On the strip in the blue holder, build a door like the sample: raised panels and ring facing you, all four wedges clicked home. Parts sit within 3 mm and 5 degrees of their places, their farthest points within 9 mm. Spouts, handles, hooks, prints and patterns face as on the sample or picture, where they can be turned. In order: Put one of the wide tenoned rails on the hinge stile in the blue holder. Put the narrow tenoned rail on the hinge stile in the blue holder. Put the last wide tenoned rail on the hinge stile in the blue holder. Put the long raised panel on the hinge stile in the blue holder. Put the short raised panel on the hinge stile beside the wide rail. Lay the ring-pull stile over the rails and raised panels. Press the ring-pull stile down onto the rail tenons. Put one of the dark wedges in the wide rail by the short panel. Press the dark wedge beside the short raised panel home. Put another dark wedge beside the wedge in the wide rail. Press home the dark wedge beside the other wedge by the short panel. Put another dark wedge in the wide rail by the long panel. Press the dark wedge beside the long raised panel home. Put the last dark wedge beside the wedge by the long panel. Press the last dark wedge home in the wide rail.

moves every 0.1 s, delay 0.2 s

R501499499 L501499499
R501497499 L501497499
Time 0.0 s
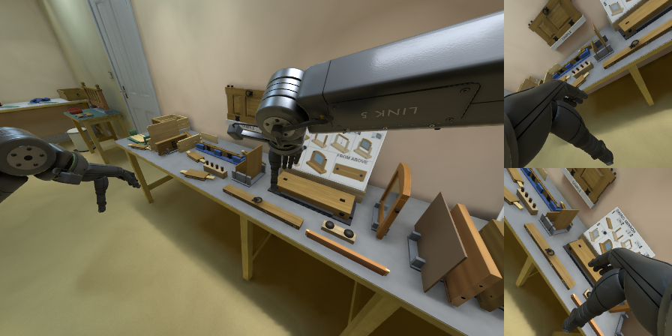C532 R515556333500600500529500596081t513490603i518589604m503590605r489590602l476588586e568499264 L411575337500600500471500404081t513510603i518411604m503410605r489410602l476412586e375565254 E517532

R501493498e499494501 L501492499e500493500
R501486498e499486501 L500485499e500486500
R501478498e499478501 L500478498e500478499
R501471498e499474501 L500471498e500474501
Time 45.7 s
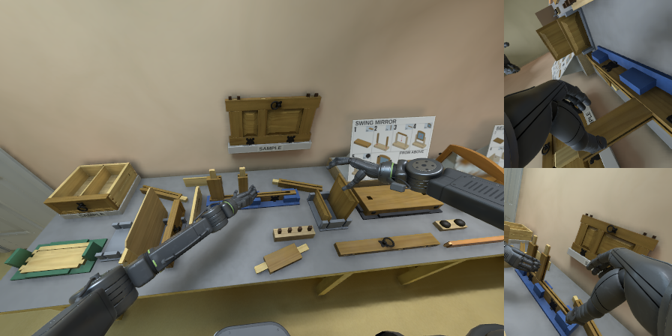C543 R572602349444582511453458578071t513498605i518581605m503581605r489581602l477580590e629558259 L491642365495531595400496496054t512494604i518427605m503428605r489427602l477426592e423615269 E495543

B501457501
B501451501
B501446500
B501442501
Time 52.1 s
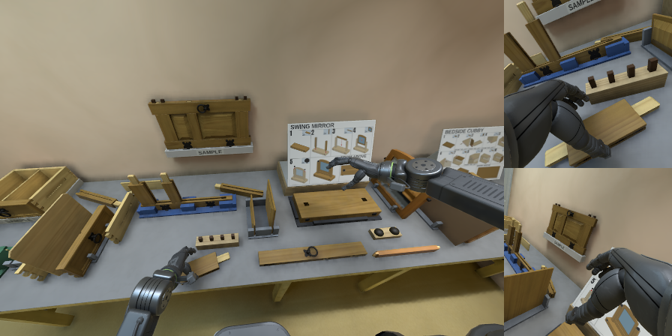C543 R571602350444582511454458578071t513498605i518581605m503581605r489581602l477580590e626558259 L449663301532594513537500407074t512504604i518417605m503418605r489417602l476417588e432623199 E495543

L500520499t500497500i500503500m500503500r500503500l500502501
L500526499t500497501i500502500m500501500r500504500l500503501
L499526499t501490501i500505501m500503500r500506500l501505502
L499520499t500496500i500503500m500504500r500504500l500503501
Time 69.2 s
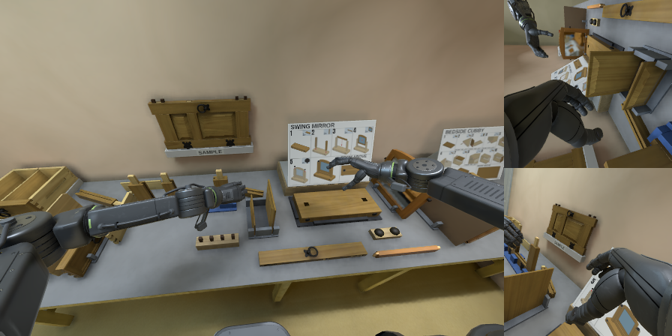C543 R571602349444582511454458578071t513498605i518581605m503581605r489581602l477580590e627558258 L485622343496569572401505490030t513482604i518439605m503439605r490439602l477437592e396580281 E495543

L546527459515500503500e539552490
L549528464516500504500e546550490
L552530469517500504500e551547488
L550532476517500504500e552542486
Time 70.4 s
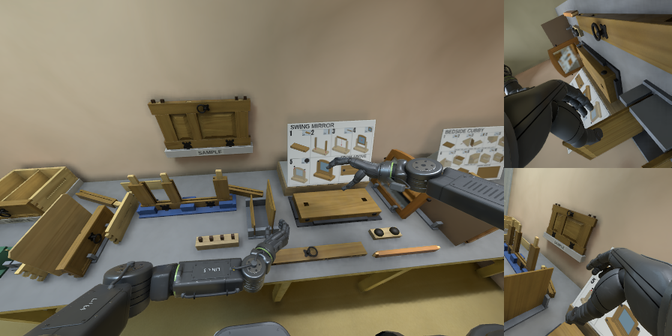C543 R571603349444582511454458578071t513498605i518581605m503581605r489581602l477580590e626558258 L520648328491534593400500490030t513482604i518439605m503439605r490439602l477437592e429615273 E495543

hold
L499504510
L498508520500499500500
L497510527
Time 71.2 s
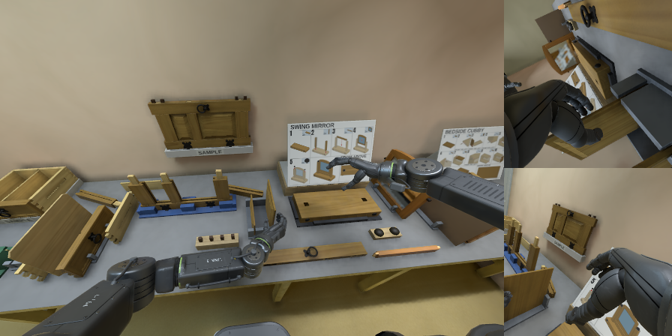C543 R571602349444582511454458578071t513498605i518581605m503581605r489581602l477580590e626558258 L519651338490534593401500490028t513481604i518440605m503440605r490440602l477438592e432613276 E495543

L498504513t500497500i500504500m500504500r500506500l500505500
Li500504500m500504500r500506500l500505500
L499500502t500497500i500504500m500504500r500506500l500505500
L499500500t500497500i500504500m500504500l500505500
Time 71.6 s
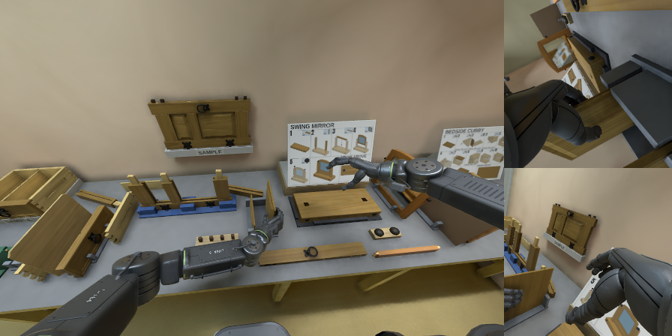C543 R571602349444582511454458578071t513498605i518581605m503581605r489581602l477580590e626558258 L519654345490535593401500490020t513478604i518445605m503445605r490447603l477444592e433613278 E495543

Li500504500m500504500l500505500
Lt500497500i500504500m500504500r500501499
Lt500497500i500503500m500503500
Lt500496500i500501500m500501500
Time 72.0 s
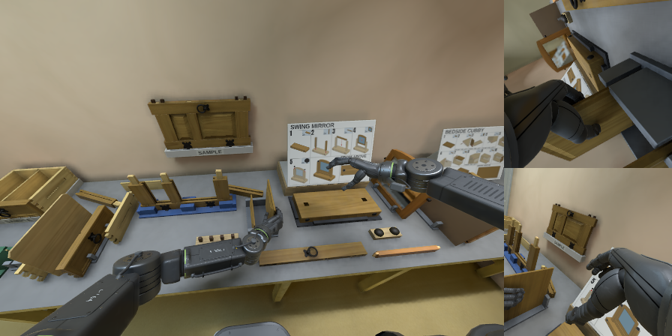C543 R571602349444582511454458578071t513498605i518581605m503581605r489581602l477580590e626558258 L519654345490535593401500490012t513475604i518450605m503450605r490451603l477450592e433613278 E495543

Lt500494499i499503499m500502499r500502499l500504500
Lt501487496i499507497m500504498
Lt502481492i499511495m500506497r500503499
hold
Lt502481492i500511496m501507497l501503499
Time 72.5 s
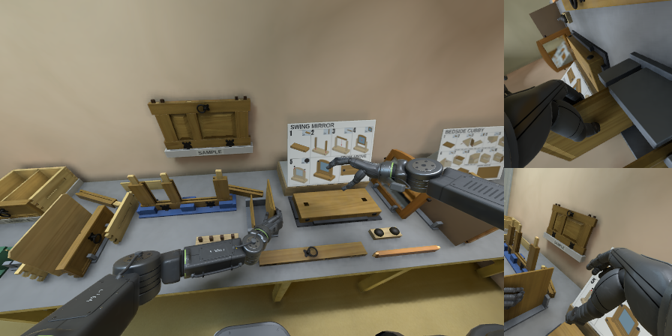C543 R571602349444582511454458578071t513498605i518581605m503581605r489581602l477580590e626558258 L519654345490535593401500490008t513472604i517452605m503452605r489452602l477453592e433613278 E495543

Lt502481493
hold
Lm500506498
hold
L498497499
L498486499
L498473499
L499462499
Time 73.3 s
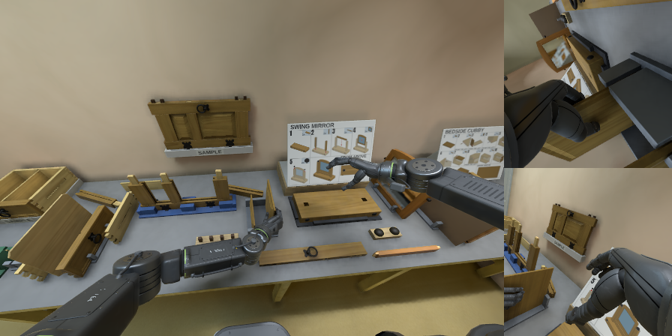C543 R571602349444582511454458578071t513498605i518581605m503581605r489581602l477580590e626558258 L519653345490535593401499490008t513472604i518452605m503452605r489452602l477453592e433612278 E495543

L499458498501500499500
L497454498500499498500e490482515
L495451499499498497500e489480516
L489445501496495495500e486478516
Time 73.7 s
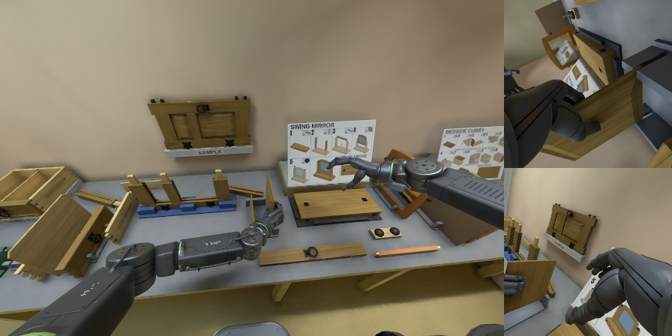C543 R571602349444582511454458578071t513498605i518581605m503581605r489581602l477580590e626558258 L518642345490535593401500490008t514472604i519452605m503452605r489452602l477453592e430609281 E495543

L483440503494492492500e483477514
L477436503492490489500t499480492e482476512
L474435503491489488500
L472437504490488487500
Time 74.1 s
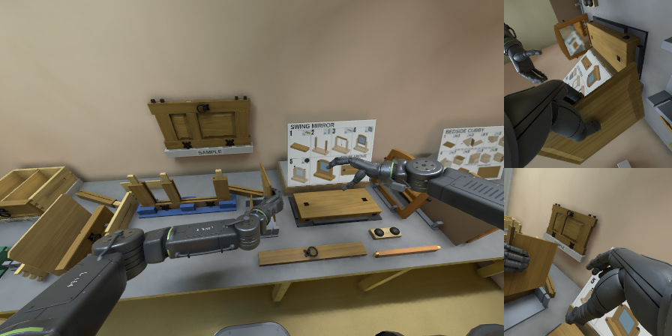C543 R571602349444582511454458578071t513498605i518581605m503581605r489581602l477580590e626558258 L513621346486542590402507482007t515472604i519452605m503453605r489453602l477455592e423600287 E495543

L470442505489487486500
L469451505488486485500
L468460505488486485500
L468471505488486485500
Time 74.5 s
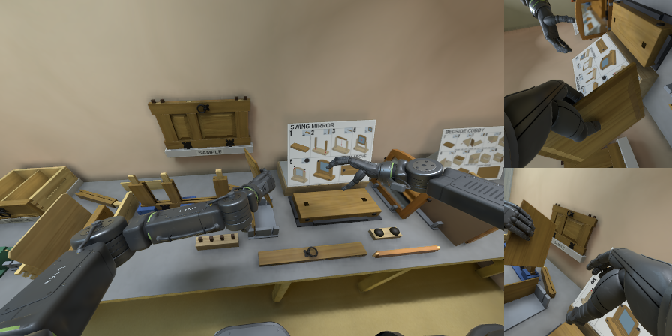C543 R571603349444582511454458578071t513498605i518581605m503581605r489581602l477580590e626558258 L505604347482554582407518468007t514472604i519452605m503453605r489453602l477455592e419594289 E495543

L468480505488486485500e485495496
L467489506488486485500e485497494
L467494506488486485500t498481493i498512496m501506497e485499492
L467496506488486485500e485500491
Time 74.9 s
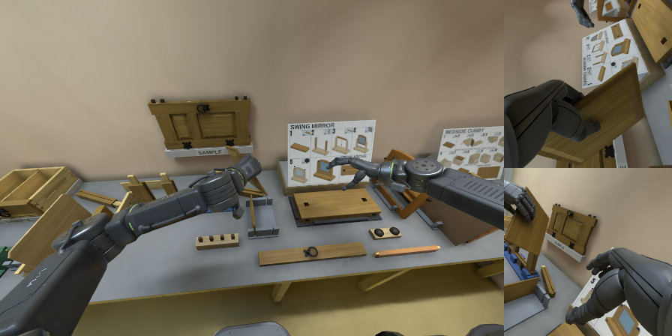C543 R571602349444582511454458578071t513498605i518581605m503581605r489581602l477580590e626558258 L493594349481570568419528449007t514472604i519452605m503453605r489453602l477455592e413590288 E495543

L467497505488486485500e485501490
L467498505488485485500e486501490
L467498505488485485500t498482493i500511495r500500501
L467498506488486485500t498483493e485496492
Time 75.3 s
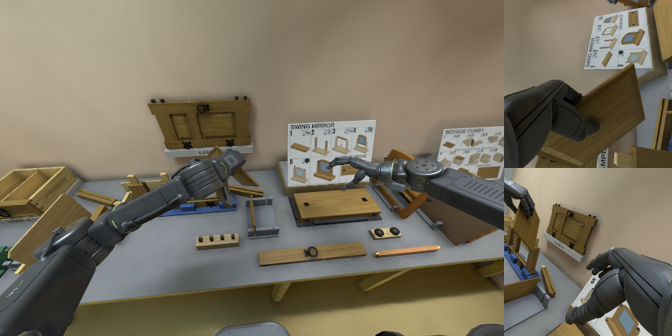C543 R571602349444582511454458578071t513498605i518581605m503581605r489581602l477580590e626558258 L484594351484581556432533434007t514472604i517452606m504453605r489453602l477455592e409590286 E495543

L467498506488486486500t498484494m500505497e481489493
L466498505488486486500t498483494r500503499e479484493
L466497505488486486500t498481493m500506497e476480492
L466497505489486485500t498480492r501503499e479484491
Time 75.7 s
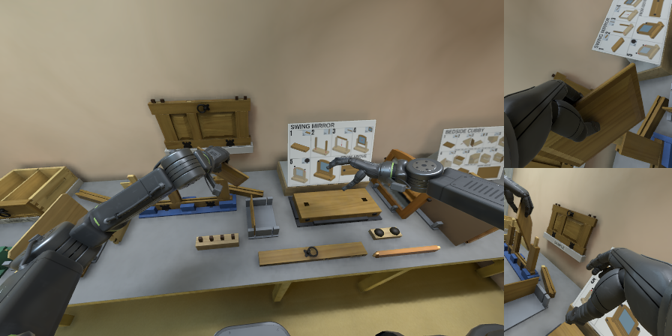C543 R571602349444582511454458578071t513498605i518581605m503581605r489581602l477580590e626558258 L472594353492592539453532417008t513472604i518452605m504453605r489453603l477455592e402588282 E495543

L466498505488486485500i499511496e480483491
L466498506488486485500e481484490
L466499506488486485500e484486490
L466498506488486485500
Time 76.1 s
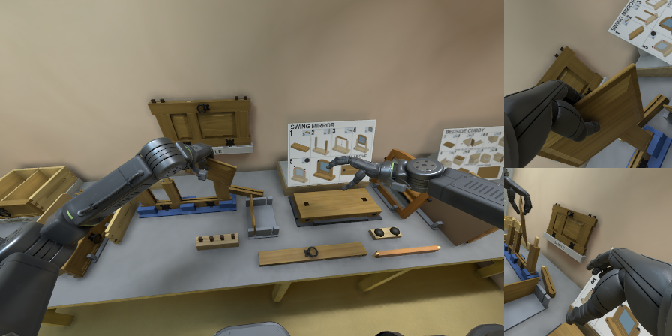C543 R571602349444582511454458578071t513498605i518581605m503581605r489581602l477580590e626558258 L461594354504597526473526407007t513472604i517452605m504453605r490454602l477455592e395582278 E495543

L466499505488486485500
L466499505488486486500
L466499504488487486500e489492491
L466499505488487486500e488487492
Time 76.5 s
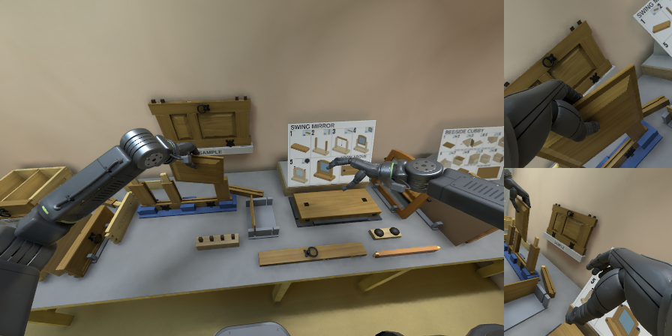C543 R571603349444582511454458578071t513498605i518581605m503581605r489581602l477580590e627558258 L451594356517598515490516402007t513472604i517452605m504453605r490454602l477455592e391580276 E495543

L467500505489487486500e490489493
L476505508492490490500e496495497
L486510510
L495514512
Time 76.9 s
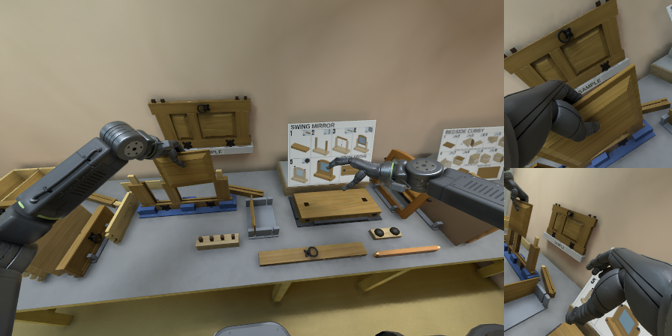C543 R571602349444582511454458578071t513498605i518581605m503581605r489581602l477580590e627558258 L440595358533594504508502400007t513472604i517452605m504453605r490454602l477455592e387576272 E495543

L499515512i500512495r500502499
L499511508
hold
L499501500
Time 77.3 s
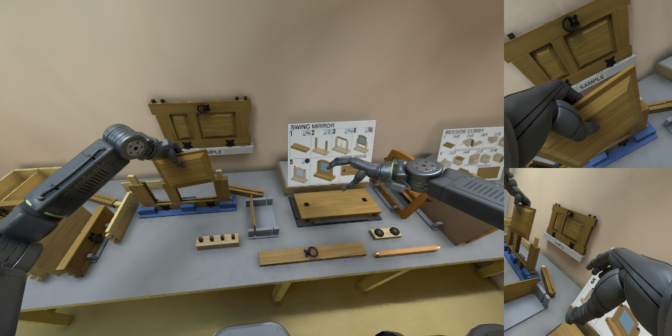C543 R571603349444582511454458578071t513498605i518581605m503581605r489581602l477580590e627558258 L438600362534594503510500401007t513472604i517452605m504453605r490454602l477455592e389578274 E495543

hold
hold
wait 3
L500499498
L500499498500500499500
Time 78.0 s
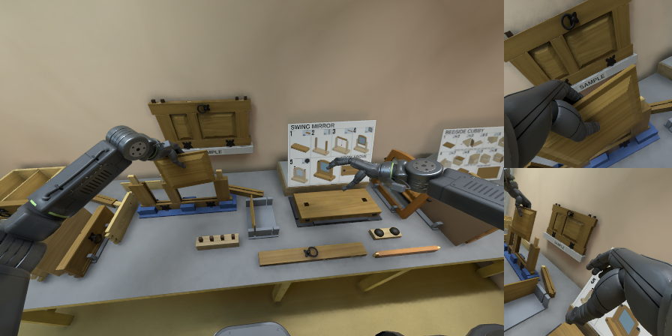C543 R571603349444582511454458578071t513498605i518581605m503581605r489581602l477580590e627558258 L438600363533594504510500401007t513472604i517452605m504453605r490454602l477455592e389578274 E495543

hold
L500499499
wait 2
L500499502502503503500t499482494i500511496m500505498r500501500l499500500
L500500504503506505500t498484494i500510496
L500501507505508506500t498485494m500504498
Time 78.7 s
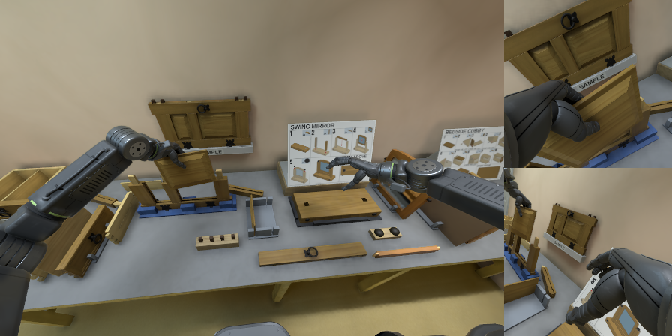C543 R571603349444582511454458578071t513498605i518581605m503581605r489581602l477580590e627558258 L439600363534594504510500400007t513472604i517452605m504453605r490454602l477455592e389578274 E495543

L500501509505508506500t498486495i500509497l501500500
L499501511504506504500i500508497
L498501513t498486495
L497501512i499507497m500503498
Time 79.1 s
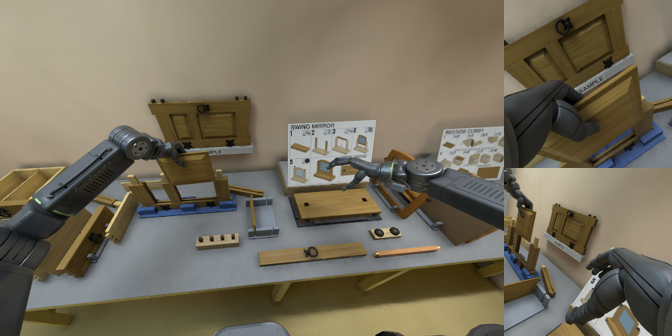C543 R571603349444582511454458578071t513498605i518581605m503581605r489581602l477580590e627558258 L439601366528596506501506400008t513473604i518452605m504453605r490453603l477454592e391578276 E495543

L496501509t499487496
L497500505
hold
hold
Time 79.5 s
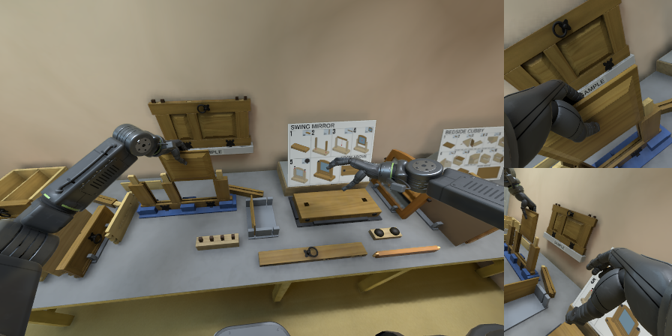C543 R571603349444582511454458578071t513498605i518581605m503581605r489581602l477580590e627558258 L438602370527596506499507400008t513473604i518452605m503452605r490453603l477454592e393578278 E495543

hold
L499500499499498501500
L498500500497497502500
L498500500
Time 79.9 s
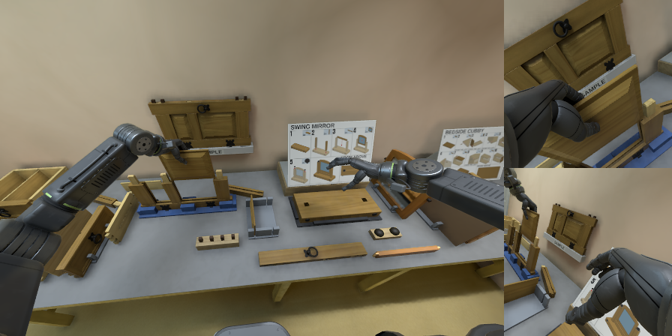C543 R571603349444582511454458578071t513498605i518581605m503581605r489581602l477580590e627558258 L437602371527596506499507400008t513473604i518452605m503452605r490453603l477454592e393578278 E495543

L499500500
L500501499
L500502499
L500503498
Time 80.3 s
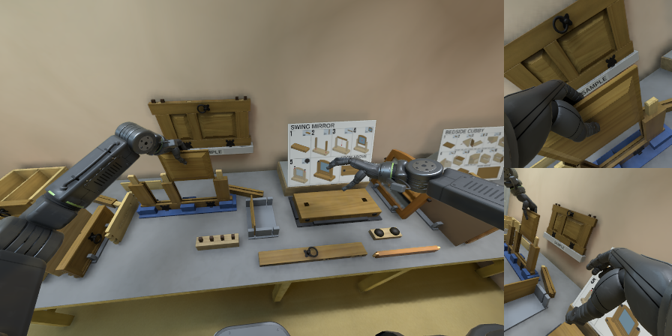C543 R571603349444582511454458578071t513498605i518581605m503581605r489581602l477580590e627558258 L437602371525597504502504400008t513473604i518452605m503452605r490453603l477454592e394578279 E495543

L499503498
hold
L499500499m500503500l499500500
hold
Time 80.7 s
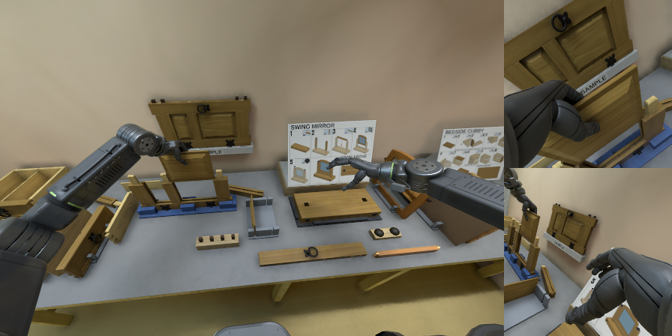C543 R571603349444582511454458578071t513498605i518581605m503581605r489581602l477580590e627558258 L437604371525597504502504400008t513473604i518452605m503452605r490453603l477454592e394579279 E495543

hold
hold
L500504498t500481493i500510497m500504498r500502499l501501500
L500510498501500501500t501478491i499511496m500505497
L500520498t501477491i499513495m500507497l501502499
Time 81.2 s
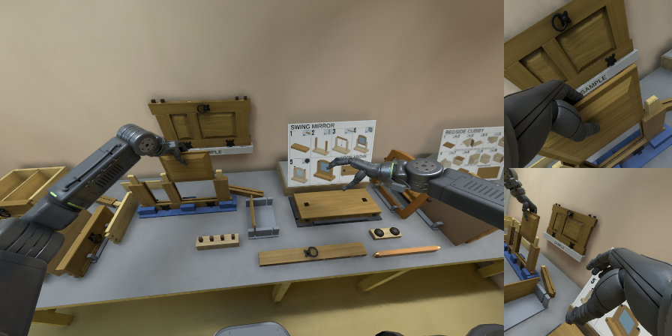C543 R571603349444582511454458578071t513498605i518581605m503581605r489581602l477580590e627558258 L437604371525597504502504400008t513473604i518452605m503452606r490453603l476454592e394579279 E495543

L500527499t501478491l500502499
L500532499m501506497
L499534499t500480492i500512496m501505498l499500500
L499535498t500481493i500511496
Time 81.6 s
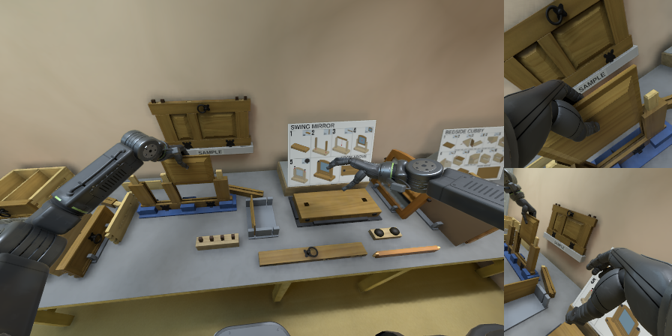C543 R571603349444582511454458578071t513498605i518581605m503581605r489581602l477580590e627558258 L437611371524597505502505400007t513472604i517452605m503453605r489454602l477455592e394582278 E495543

L499535498t500482494i499510496
L499535498t500484495i499509497m500504498r500501500l500501500
L500534499t499485495i499508497l501501500
L500533499t499486495e506510500
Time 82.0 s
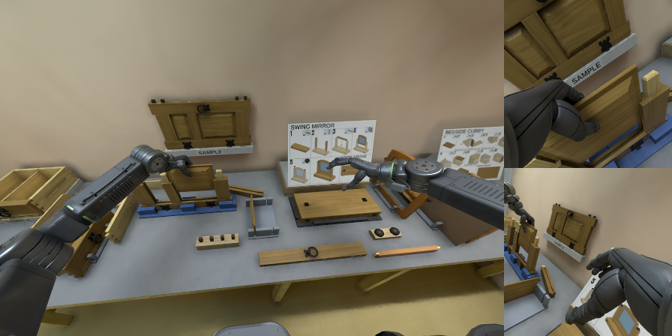C543 R571603349444582511454458578071t513498605i518581605m503581605r489581602l477580590e627558258 L437623371524597505502505400008t513473604i518452606m503453606r489454602l476455592e396587276 E495543

L500531499t499487496i499507498
L499523499t499488496m501503499
L499515499t499487496i500507497
L499510498
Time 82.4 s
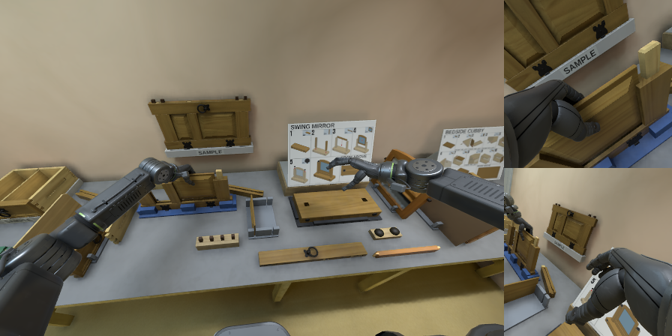C543 R571602349444582511454458578071t513498605i518581605m503581605r489581602l477580590e627558258 L437635371525597505502505400008t513473605i518452606m503453605r489453603l477455592e398590276 E495543

L500508498t499488496
L500505499t500487495m500504498
L500502499t500485495i499508497
Lt500482494i499509497m500505498r500502499
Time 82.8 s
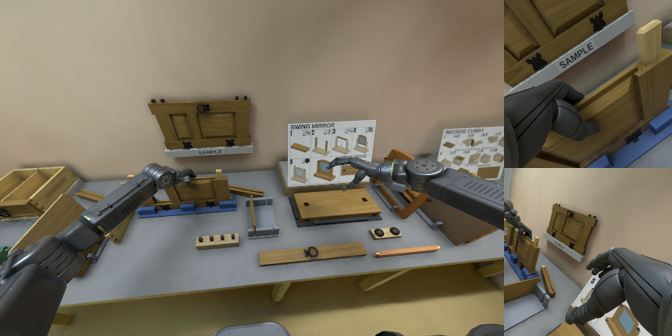C543 R571602349444582511454458578071t513498605i518581605m503581605r489581602l477580590e627558258 L437639371524597505502505400008t513473605i519452605m504453606r489453603l477455592e398592275 E495543

Lt500479492i498511496l500501500
Lt500478491m500506497
Lt500479492
Lt500489497i500506498m500503499r500501500
L499500499t501500500i501500500m501500500r500501500l501500500
L499499499t500501500i501499500m500499500r500499500l500499500
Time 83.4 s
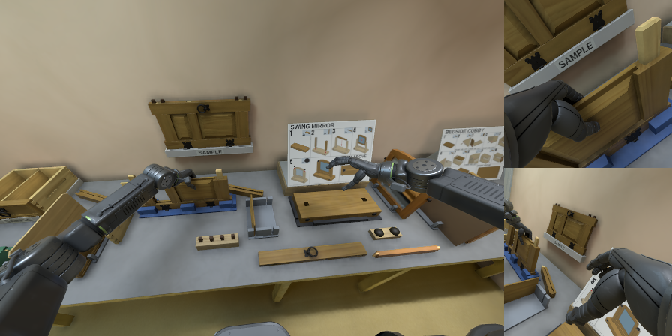C543 R571602349444582511454458578071t513498605i518581605m503581605r489581602l477580590e626558258 L437639371524597505502505400008t513473604i517452605m503453605r489454603l476455592e398592276 E495543

Lt500501500i501498500m500498500r500498500l500498500
Lt500502500i500498500m500497500r500497500l500497500
Lt500502500i500497500m500497500r500496500l500496500
R491503497502497497500t500505500i500495500m500495500r500494500l500494502 L499491499t500508500i500491500m500490500r500488500l500491500
R476510495505492493500t500511500i500489500m500489500r500488500l500488502 L499475499t499506500r501490499l500488500
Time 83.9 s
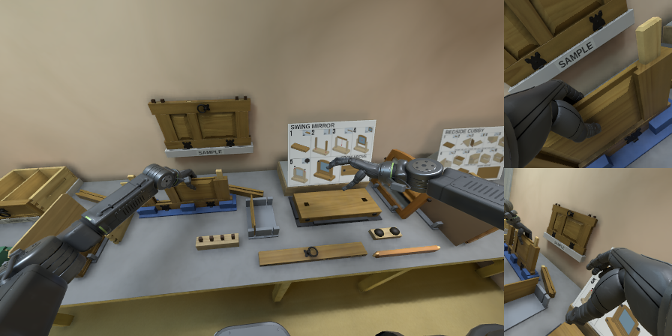C543 R571602349444582511454458578071t513498605i518581605m503581605r489581602l477580590e627558258 L437639371524597505502505400013t513475605i518450606m503450606r489451603l476453592e398592276 E495543

R462517493508487489500t500511500i500489500m500488500r500488500l500487501 L499460498t499503500i500494500m500494500
R454520492510484487500t500511500i500489500m500488500r500488500l500490500 L498452497l501494499
R451522491511483486500t500510500i500489500m500489500r500490500l499498499 L494447492501502498500t500499500
R451522491511484485500t500509500i500495500m500495500r500495500l499497500 L489444486503504497500l500499500
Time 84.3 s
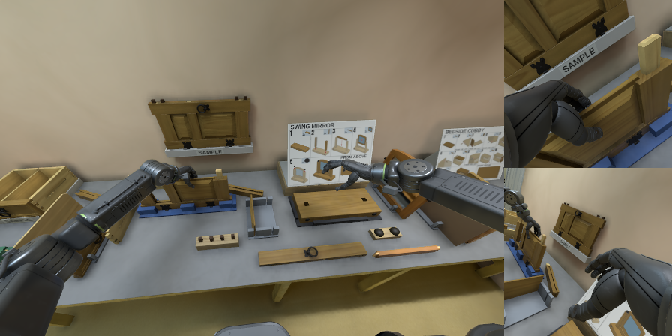C543 R565606348449585511445458572053t513506605i518572606m503572605r489571602l478568592e626559261 L437632371524597505502505400027t513481605i518442606m503442606r489441602l476442592e397589276 E495543

R452521491511484485500t500503500i500495500m500496500r500496500l500498500 L481444477506507496500
R452521491511484485500t500503500i500497500m500498500 L475448468508509494500e466478467
R452521491511483486500t500505499i500495499m500497499e483504534 L468459460510512492500e462479453
R451521491510483486500t500502500i500499500m500499500 L462475454511514491500
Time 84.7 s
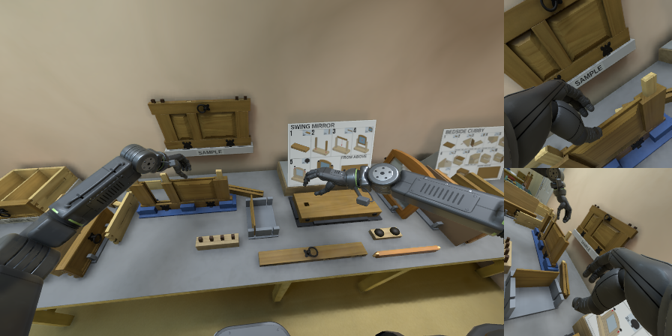C543 R549614345462591513426461554034t513516605i518563606m503563605r489563602l477563592e623562268 L434614367527596507498508400026t513480605i518441606m503442606r490441602l477439592e390583272 E495543

R451521491510483486500 L459488449513515490500
R452522491511484485500 L457496447514516490500
R453522491511484485500 L456499447514516490500
R453522490511484485500 L455500448514516490500
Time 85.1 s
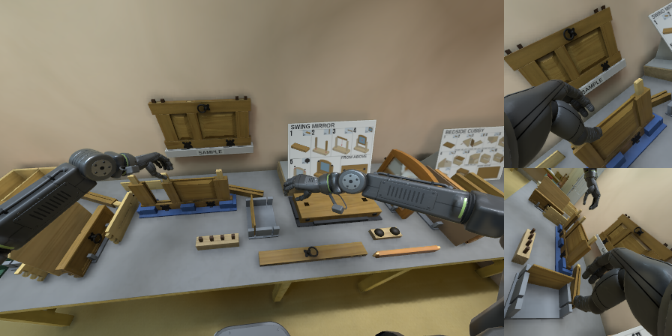C543 R531622343476595519410470531030t513518605i518561605m503561605r489561602l477563592e615563283 L422603351539591516483524404026t513480605i518441606m503442606r490441602l477439592e376574248 E495543

R453522490511483486500 L463499458512512491500
R453523491511483486500 L477498475
R455525493510484486500
R458530496510485487500
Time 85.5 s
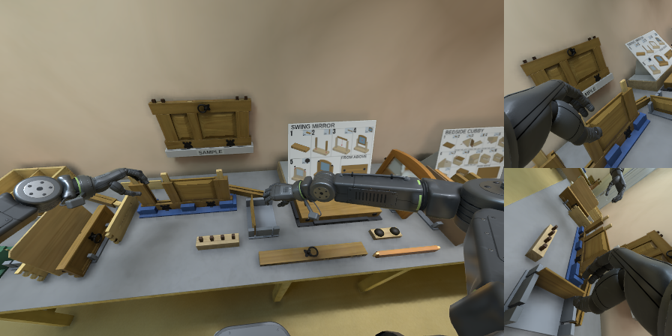C543 R516630340488595528402485509030t513518605i518561606m503561605r489561602l477563592e604565296 L409603335551583521471540413026t513480605i518441606m503442606r490441602l477439592e372566233 E495543

R467535501508488490500e459517524
R479539507505493494500e466516517
R491534509 L500499498
R498521506
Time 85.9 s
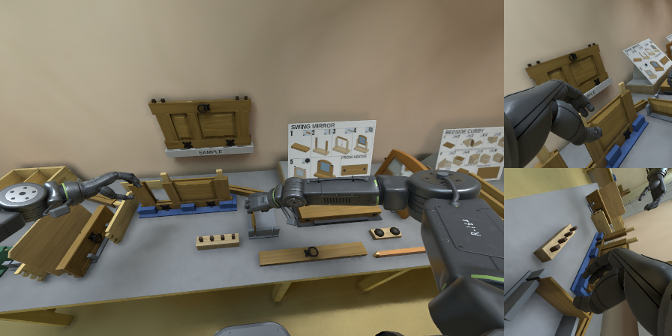C543 R502641340496593536400499492030t513518605i518561606m503561605r489561602l477563592e590571305 L407603334553582522470542414026t513480605i518441606m503442606r490441602l477439592e372565232 E495543

R501509502501500500500
hold
hold
hold
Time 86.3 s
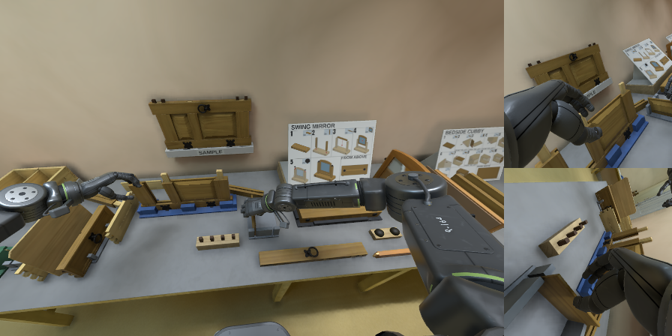C543 R501649342497593537400500491030t513518605i518561606m503561605r489561602l477563592e587573306 L407603334553582522470542414026t513480605i518441606m503442606r490441602l477439592e372566232 E495543

hold
hold
L502499498
R502499500 L503499498
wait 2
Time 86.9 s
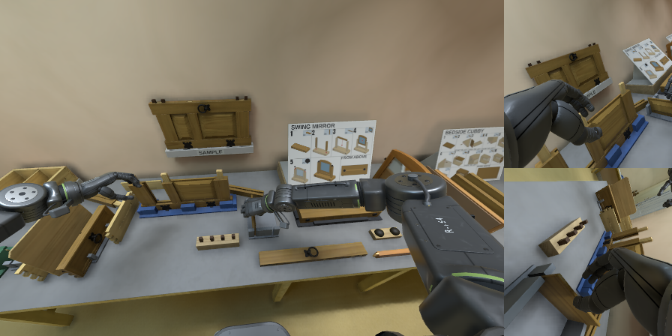C543 R501649342497593538400500491030t513518605i518561606m503561605r489561602l477563592e587574306 L407603334553582522470542414026t513480605i518441606m503442606r490441602l477439592e372566232 E495543

R501499499 L501499499
hold
hold
R501508502
R501517506
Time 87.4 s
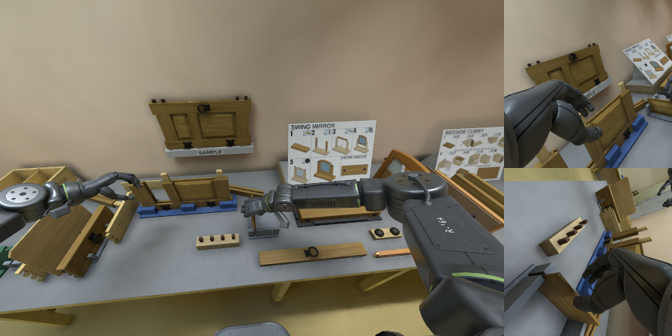C543 R501649342497593538400500491030t513518605i518561606m503561605r489561602l477563592e587573306 L408603334553582522470542414026t513480605i518441606m503442606r490441602l477439592e372566232 E495543

R501522508
R500523508t500503500i500496500m500497500r500497500l500498500
R500522508i500498500m500499500r500495500l500495500
R500521507t501510498i500495499m500497499r500494500l500493500
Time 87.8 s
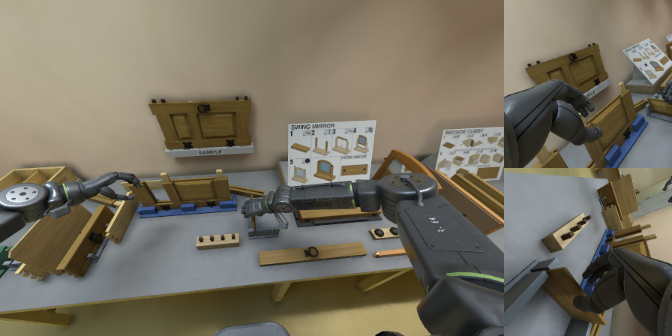C543 R501655345497593537400500491029t513519605i518560606m503560605r489561602l477562592e584576306 L408603334553582522470542414026t513480605i518441606m503442606r490441602l477439592e372566232 E495543

R500516506t500504500i500495500m500495500r500497500l500497500
R500511504t500504500i500495500r500495500l500495500
R501506502i500496500m500496500r500495500l500495500
Rt500503500i500494500m500495500r500495500l500495500
